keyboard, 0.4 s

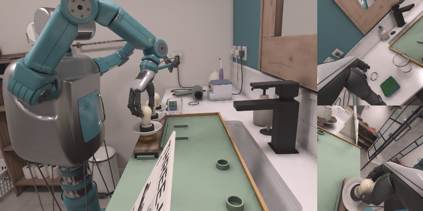R -66 210 672, 2 100 -2, -65 0 -76, 37, tips 15 20 124, 25 72 125, 6 72 125. L -3 142 1178, 0 100 0, -99 0 11, 96, tips 15 12 123, 21 -106 124, 4 -106 125. Base. Camera 368, -3 28 96, 100 9 0

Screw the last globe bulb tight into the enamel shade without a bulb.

R> d1 f1 i1 q10 j1 z4 thumb -3 -19 3 index 1 10 2 middle 0 11 2
